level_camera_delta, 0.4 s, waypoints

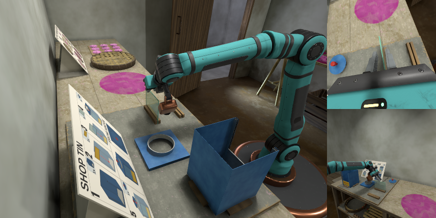R -35 405 785, -30 71 64, 90 0 43, 22. Camera 565, 3 55 84, 100 -5 0

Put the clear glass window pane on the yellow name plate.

R500531499500501500500
